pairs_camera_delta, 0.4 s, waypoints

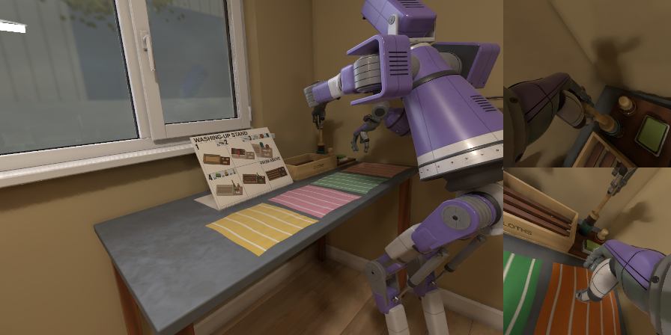R 557 -93 1245, 9 97 21, -33 -17 93, 52, tips 15 14 124, 24 80 125, 6 80 125, -10 40 66. L 407 -242 1445, 8 97 21, 11 20 -97, 11, tips 16 -31 124, 24 -57 125, 6 -56 125, -10 -43 56. Base. Camera 329, -8 -97 -21

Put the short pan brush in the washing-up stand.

R: rotation rx=-0.2 ry=+0.2 rz=-0.2 grip=+1 thumb thumb_x=+0 thumb_y=+0 thumb_z=+0 index index_x=+0 index_y=-1 index_z=+0 middle middle_x=+0 middle_y=+0 middle_z=+0 ring ring_x=+0 ring_y=+1 ring_z=-1 | L: position x=+1 y=+19 z=+4 grip=-11 thumb thumb_x=+2 thumb_y=-12 thumb_z=-4 index index_x=-2 index_y=+9 index_z=-4 middle middle_x=+0 middle_y=+4 middle_z=-2 ring ring_x=-1 ring_y=+1 ring_z=+0 | base forward=+0 left=+0 turn_left=+0.0
